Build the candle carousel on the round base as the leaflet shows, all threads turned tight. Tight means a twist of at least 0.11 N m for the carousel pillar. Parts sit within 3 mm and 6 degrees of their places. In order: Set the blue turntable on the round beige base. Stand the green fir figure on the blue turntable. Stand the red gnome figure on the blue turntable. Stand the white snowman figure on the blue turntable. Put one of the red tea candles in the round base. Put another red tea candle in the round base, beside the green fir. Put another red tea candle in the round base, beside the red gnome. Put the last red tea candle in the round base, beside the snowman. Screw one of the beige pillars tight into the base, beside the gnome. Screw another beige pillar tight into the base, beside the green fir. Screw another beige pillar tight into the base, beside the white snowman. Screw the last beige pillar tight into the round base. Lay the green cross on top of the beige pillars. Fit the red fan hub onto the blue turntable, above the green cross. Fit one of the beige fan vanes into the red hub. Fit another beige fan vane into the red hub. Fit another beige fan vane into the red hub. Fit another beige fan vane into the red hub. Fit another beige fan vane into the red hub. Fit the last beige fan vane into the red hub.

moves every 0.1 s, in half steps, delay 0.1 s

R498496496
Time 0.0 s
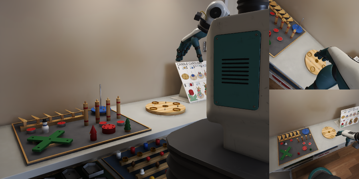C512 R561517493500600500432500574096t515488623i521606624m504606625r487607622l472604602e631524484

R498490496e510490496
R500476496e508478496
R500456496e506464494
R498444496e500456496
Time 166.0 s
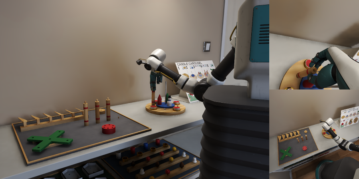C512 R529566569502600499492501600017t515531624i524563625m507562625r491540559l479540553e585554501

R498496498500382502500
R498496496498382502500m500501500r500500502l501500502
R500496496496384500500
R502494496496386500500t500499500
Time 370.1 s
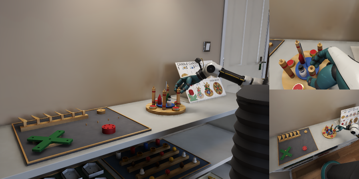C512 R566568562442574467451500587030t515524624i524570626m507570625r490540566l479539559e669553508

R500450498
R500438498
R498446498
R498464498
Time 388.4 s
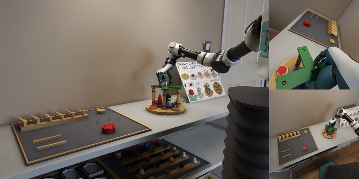C512 R547561567510597478413499451032t515514624i515577625m506546563r490543556l478542551e616522534

R502510496t500504500i500496500
Rt500499500i500501500
Rt500497500i500503500
Rt500495500i500505500
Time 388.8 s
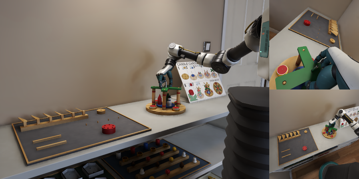C512 R547563567510597479413499451034t515513624i515579625m506546563r490543556l478542551e616523534

Rt500494500i500507500m500499505r500498504l500498504
Rt500496500i500505500m500499506r500499504l500499503
Rt500499500i500502500m500500506r500498507l501498506
Rm500500506r500500504l501500503
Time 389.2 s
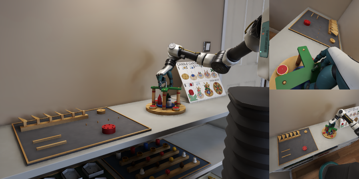C512 R547564567510597478413499451042t515508624i515585625m506545567r490542559l478540553e616523534

Rm500499505r500500504l500500503
Rm500499504r500500502l500500502
Rr500500502
hold
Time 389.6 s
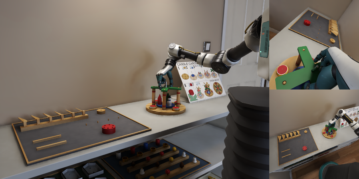C512 R547564567510597478413499451042t515508624i515586625m506544574r490541564l478540558e616523534

Rr500499501l501500501
R502480496r500499501
R500454496
R491428484502498500500t500494500i500506500r500500501l500499501
R474416465502496502500
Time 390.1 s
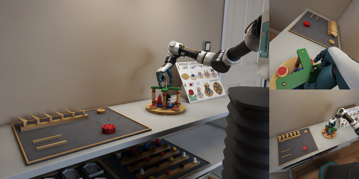C512 R546558567510597479413499451042t515508624i515586626m506544574r490540566l479540559e616522535

R455430440502494502500
R438462421504492504500
R429496409504492504500
R425514408506492504500
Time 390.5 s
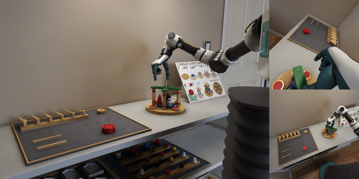C512 R537548555510598482415499447050t515502624i515591626m506544574r490540566l478539560e613522534

R425522408506490504500
R425524408506490506500
R425524408504490506500
R427522407504492504500
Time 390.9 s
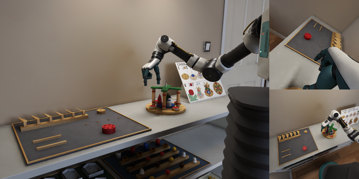C512 R522553538508599486419498442050t515502624i515591626m506544574r490540566l478539560e601532524

R427522407506492504500
R427522407506490506500
R427524409506490506500
R427522409506490504500
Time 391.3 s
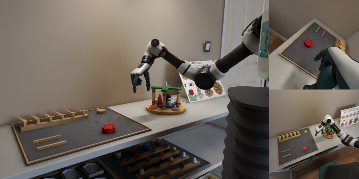C512 R507558520506599490423498437050t515502624i515591626m506544574r490540566l478539560e587540509

R427524409506492504500
R427522409506492506500
R427522409508492506500
R427522407508490506500
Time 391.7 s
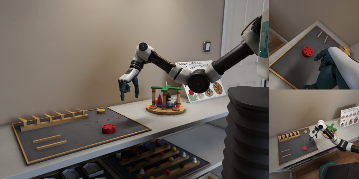C512 R492564502504600494426498432050t515502624i515591626m506544574r490540566l478539560e574541492

R427526407506490504500
R429532409506492504500
R436542421506492506500
R447556433504494506500
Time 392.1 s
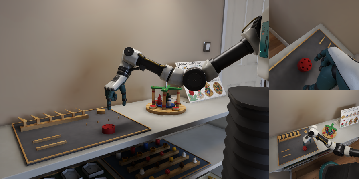C512 R478570485502600498431500428050t515502624i515591626m506544574r490540566l478539560e563537477

R464566454504496504500
R481568473
R493552488
R500526496500500502500
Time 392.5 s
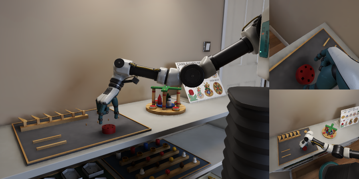C512 R471581477501600500433501426050t515502624i515591626m506544574r490540566l478539560e559532470

hold
hold
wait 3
R502498500
hold
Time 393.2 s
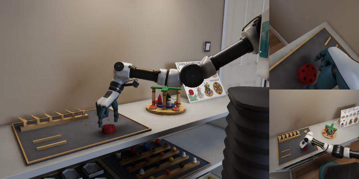C512 R471585477500600500433500426050t515502624i515591626m506544574r490540566l478539560e559532470

hold
hold
R502514498
R502530498t500501500
R502530500t500506500i500495500r500500499l501500499
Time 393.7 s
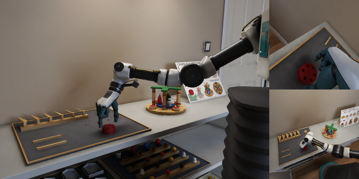C512 R470586477500600500433500426050t515502624i515591626m506544574r490540566l478539560e559532471

R502514500t500502500i500497500r501500500l501500500
R502502498t500505500i500496500r500500499l500500499
Rt500499500i500501500r500500501l500501500
Ri500501500
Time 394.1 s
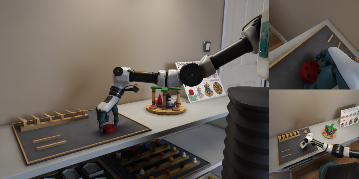C512 R471591477500600500433500426045t515506624i515588626m506544574r490540566l479539559e558531471

Rt500505500i500496500l500500501
Rt500505500i500496500
Ri500496500
Rt500504500i500495500r500500499
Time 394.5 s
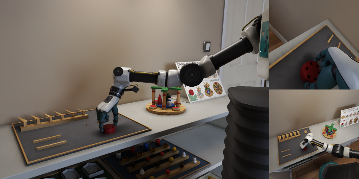C512 R471591477500600500433500426039t515510624i515584626m506544574r490540567l478539560e558531471

Rt500504500
Ri500495500
Rt500502500i500497500l500500499
Rt501506500i501493500m500500498r500500498l501500498
Rt501511499i501489499m500500497r500500497l501500497
Rm500500497r500500497
Rt501513499i501488499m500500497r500500497l501500497
Rm500500497r500500497
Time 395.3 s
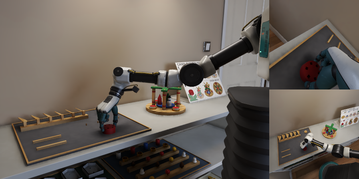C512 R471591477500600500433500426035t515512624i515581626m506544571r490540563l479539557e558531471

Rt500512499m500500497r500500497l501501498
Rm500500497r500500497l500500498
hold
R502492498m500500497r500501497l500500498
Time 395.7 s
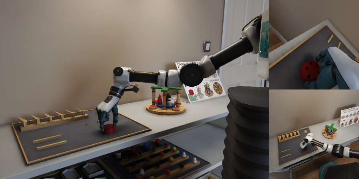C512 R471591477500600500433500426035t515512624i515581626m506544568r490540560l479540554e558531471

R502468498
R502438498t501512499m500500497
R502406496m500501498r499501499l500501499
R502388498
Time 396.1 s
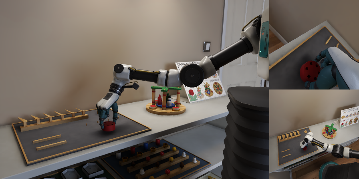C512 R470585477500600500433500426035t515512624i515581626m506544564r491541557l479540552e559532471

R502376498
R504378502r500501499l500501499
R515384513
R528392531
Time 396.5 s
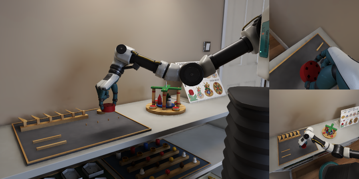C512 R471563477500600500433500426035t515512624i515581626m506545563r490542556l478541551e558530470

R549418554
R566446573
R576474584500498498500
R578490588
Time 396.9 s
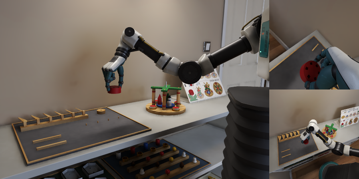C512 R479547487499600500433500426035t515512624i515581626m506545563r490542556l478541551e559530477

R578496588
R578500588
R580498588
R580498588
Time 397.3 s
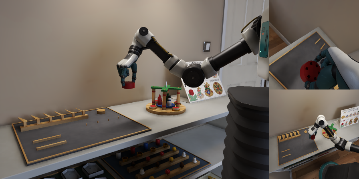C512 R492545503500600500434500425035t515512624i515581626m506545563r490542556l478541551e569535493

R580496588500498500500
R578496588
R578496588
R578496588
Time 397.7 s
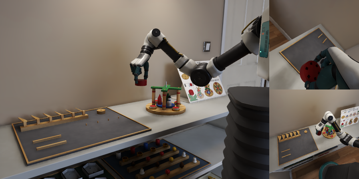C512 R510546523500600501434500425035t515512624i515581626m506545563r490542556l478541551e584536511

R578498586
R578498588
R578496588500498500500t502512499r500501500
R578496588
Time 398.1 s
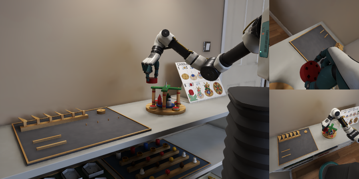C512 R525546541500600500434500424035t515512624i515581626m506545563r490542556l478541551e601530526

R578498588
R576500584500500498500
R566504571
R551508552
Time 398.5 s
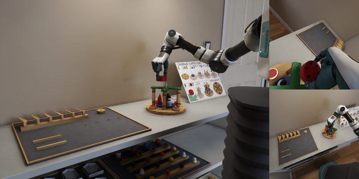C512 R540546559500600500435500424035t516512625i515580626m506545563r490543556l478541551e614521535

R529506529
hold
hold
hold
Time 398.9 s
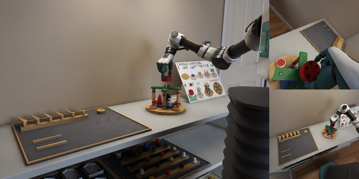C512 R547548567500600500435500424035t516512625i515580626m506545563r490543556l478541551e617518537

hold
hold
R502496496
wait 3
R502498496500498502500
R500500496498498504500
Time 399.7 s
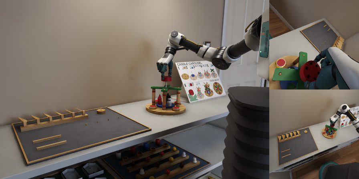C512 R547548567500600500435500424035t516512625i515580626m506545563r490543556l478541551e617518537

hold
R502500498
R502500498
R502502498
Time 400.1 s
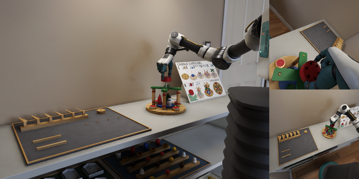C512 R546548567499600499436499423035t516512625i515580626m506545563r490543556l478541551e618518537

R500502496
R502502496
hold
hold
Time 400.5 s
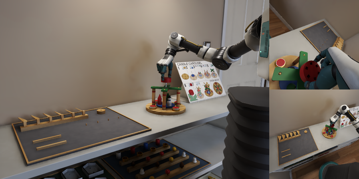C512 R546550567499600499436499423035t516512625i515580626m506545563r490543556l478541551e618519536

hold
R500504496
R500510496
R502516496t500513499
R502514498t499509499i500491499
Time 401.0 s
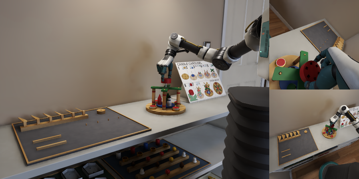C512 R546551567499600499436499423035t516512625i515580626m506545563r490543556l478541551e618519536

R502510498t500503500i500497500
Rt500499500i500501500
Rt501497500i501503500
Rt500495500i500505500
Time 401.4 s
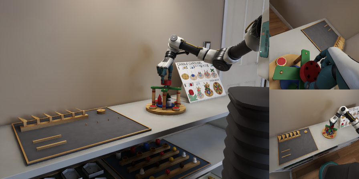C512 R546553567499600499436499423037t515511625i515581626m506545563r490543556l478541551e618520536

Rt500491500i500509500m500499505r500498503l500500503
Rt500494500i500507500m500498507r500498506l500499503
Rt500497500m500498507r500500505l501498506
Rm500500506r500500503l500499503
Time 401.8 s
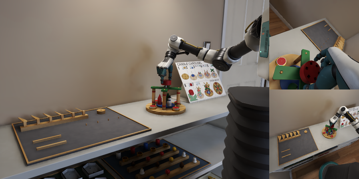C512 R546554567499600499436499423049t516503625i515590626m506543569r490541560l478541554e618520536

Rr500500502l500500503
Ri499500500m500501503r500500502l500500502
Rr500500502
Rr500500502
Rl501500501
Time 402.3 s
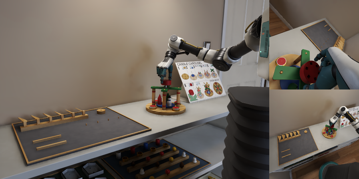C512 R546554567499600499436499423049t515503625i515591626m506544574r490541564l478540558e618520536

R502486496r500499501
R502468496r500499501
R502454496t500511500i501490500r500499501l500500501
R502450496
R502460498t499510500i500490500
